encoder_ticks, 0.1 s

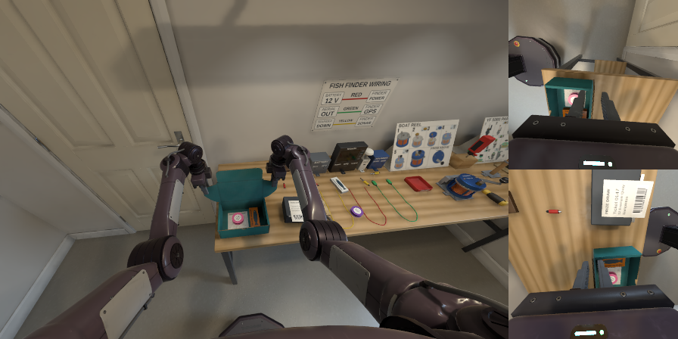R joints 43 -6 10 56 -42 -100 -53, 639 -158 193, 1 8 -100, -100 -1 -1, 16. L joints 43 -7 9 56 -42 -100 -50, 638 147 193, 1 -7 -100, 100 0 1, 30. Torso joints 889. Base. Camera 140 -10 783, 71 -8 -70, -12 -99 0
2541,1980,2164,2683,1572,905,1450,16,2541,1973,2147,2681,1566,908,1478,30,889,0,0,2048

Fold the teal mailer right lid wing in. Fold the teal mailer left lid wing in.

2539,1980,2165,2686,1570,904,1450,0,2539,1972,2148,2684,1565,906,1478,0,889,0,0,2048
